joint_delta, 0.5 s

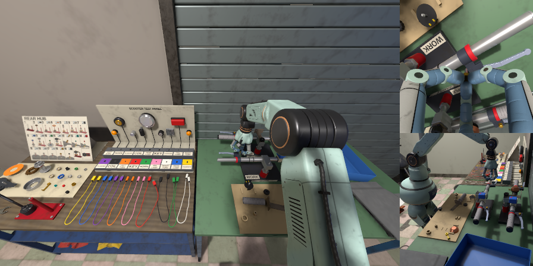R joints 4 38 74 0 63 -30, 571 -42 167, -6 -1 -100, 89 45 -6, 7, tips 0 -12 132, 10 5 132, -9 5 132. Torso joints 279. Base. Camera 57 208 740, 77 -2 -64, -3 -100 0

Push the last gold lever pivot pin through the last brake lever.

R485546434504518493493t500509493i490493491m510494492 B500500500
